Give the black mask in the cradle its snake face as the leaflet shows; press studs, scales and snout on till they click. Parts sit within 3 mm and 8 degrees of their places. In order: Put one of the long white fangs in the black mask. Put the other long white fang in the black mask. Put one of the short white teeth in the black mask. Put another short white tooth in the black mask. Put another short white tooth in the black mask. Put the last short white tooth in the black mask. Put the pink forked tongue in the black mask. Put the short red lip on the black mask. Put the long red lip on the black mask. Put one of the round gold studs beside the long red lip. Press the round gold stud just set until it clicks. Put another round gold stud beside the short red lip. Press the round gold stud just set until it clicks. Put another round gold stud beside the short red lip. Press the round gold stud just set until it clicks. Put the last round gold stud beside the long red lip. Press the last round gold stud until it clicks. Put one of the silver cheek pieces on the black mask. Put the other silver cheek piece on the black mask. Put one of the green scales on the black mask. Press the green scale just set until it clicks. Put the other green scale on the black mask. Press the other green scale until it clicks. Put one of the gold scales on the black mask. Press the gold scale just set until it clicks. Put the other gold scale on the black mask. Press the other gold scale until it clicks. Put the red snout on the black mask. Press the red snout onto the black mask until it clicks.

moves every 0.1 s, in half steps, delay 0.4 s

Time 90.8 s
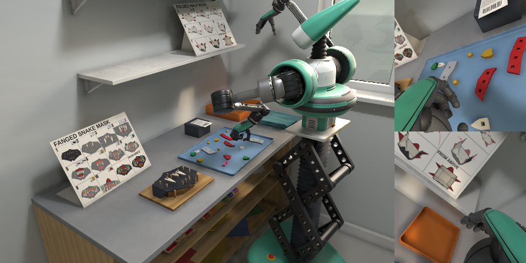C523 R604562766500600500421500562096t515488623i521606624m504606625r487607622l472604602e677575732 L557693660499600500600501492014t517474607i517433607m506456574r490459566l478461559e528615601

hold
hold
hold
L503510507
L505520512e508508518
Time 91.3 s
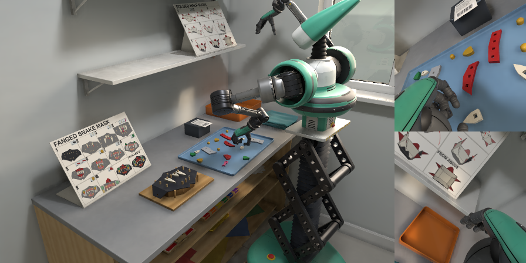C523 R604562766500600500421500562096t515488623i521606624m504606625r487607622l472604602e677575732 L558698660500600500595500470014t517474607i517433607m506456574r490459566l478461559e527614598

L504526507
L501526502
L502522500
L500516500
L500508500
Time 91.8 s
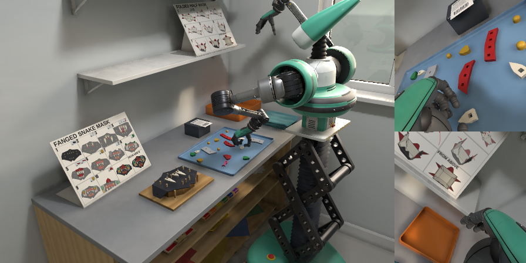C523 R604562766500600500421500562096t515488623i521606624m504606625r487607622l472604602e677575732 L559701662500600500595500470014t517474607i517433607m506456574r490459566l478461559e528615600

L500504498
hold
Lt501500500i500500501
Lt501497500i500502501
Lt501495500i500504501
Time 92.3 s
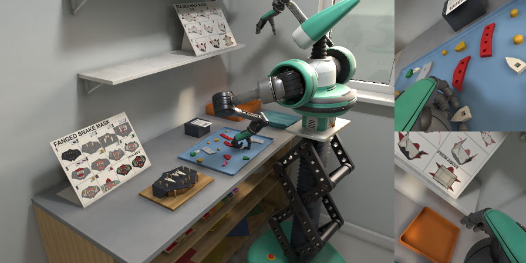C523 R604562766500600500421500562096t515488623i521606624m504606625r487607622l472604602e677575732 L559705662500600500595500470014t517473606i518433607m506456574r490459566l478461559e529617601

L500502498
Li500504500
L500502498i501505500
Lt500499500
L500500498t500498500i500502500
L500494498t500498499i500502499
L500484498t501494497i501506497m500500497r500500497l501499498
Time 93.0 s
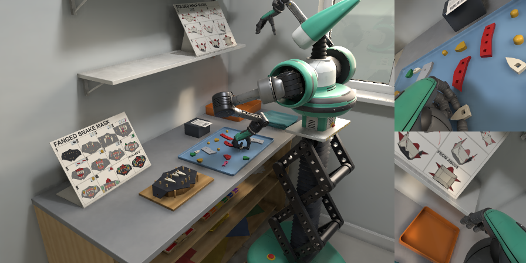C523 R604562766500600500421500562096t515488623i521606624m504606625r487607622l472604602e677575732 L559705662500600500595500470007t518469606i518436607m506456574r490459566l478461559e529618601

L500470500
L500462500t500498499i500503499m500500497r500500497l501499497e494480501
L500474500t500496499i501505499m501500497r500500497
Lm501500497l500500498
Li501505498m500500497r500500497l500500498
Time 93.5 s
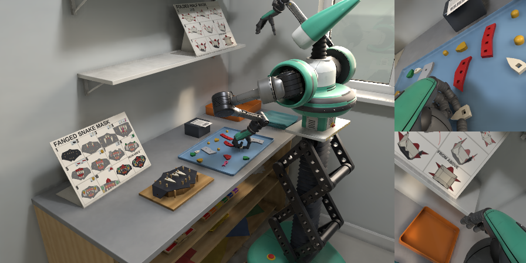C523 R604562766500600500421500562096t515488623i521606624m504606625r487607622l472604602e677575732 L559704661500600500595500470004t518467606i518439607m506456573r490459565l479461559e529617600

hold
L497496497t500495498m500500497r500500497l500499498
L484484482500492500500
L466470463500484500500m500500497r500499497l500499498
L451460445500478502500
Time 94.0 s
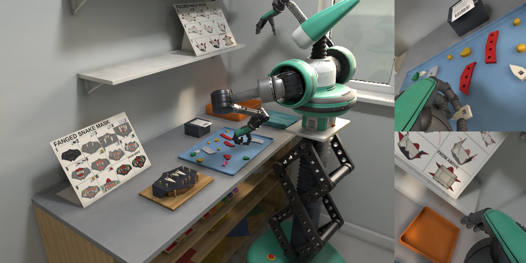C523 R604562766500600500421500562096t515488623i521606624m504606625r487607622l472604602e677575732 L559699662500600500595500470004t518467606i519440608m507456568r490459561l479460555e528614600

L443454435500474502500i501506498m500499498l500499498e480464429
L438450432500472500500t501494497i501507497r499499499e483458418
L437448429500472500500t501492497i501508496e490460411
L435452429500472500500t501491496i501509495r499498499e499464407
L433460427500470502500t501490496i502510495e506466407
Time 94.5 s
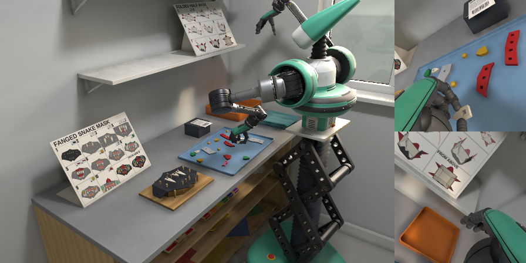C523 R604562766500600500421500562096t515488623i521606624m504606625r487607622l472604602e677575732 L552693655500600500598500480004t518467606i518440608m506456564r490459557l478459552e525611591

L432470424500470502500t501489495i502511494
L430478422498468500500
L428488421500468500500t501491496i502509495
L428494423500468502500t501492496i502508495
L426498423500468502500t501495498i501505497
